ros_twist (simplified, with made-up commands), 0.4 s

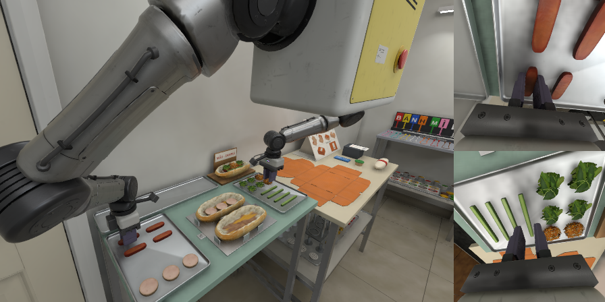R 294 -258 75, 0 0 -100, 100 -3 0, 20. L 380 329 17, 0 0 -100, -100 0 0, 18. Camera -201 462 514, 69 -63 -35, -66 -75 4

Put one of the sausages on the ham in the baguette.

right_twist: {linear: {x: 0.000, y: 0.000, z: 0.000}, angular: {x: 0.00, y: 0.00, z: 0.00}}
right_gripper: {position: 0.020}
left_twist: {linear: {x: -0.005, y: -0.026, z: 0.107}, angular: {x: 0.00, y: 0.00, z: 0.00}}
left_gripper: {position: 0.015}
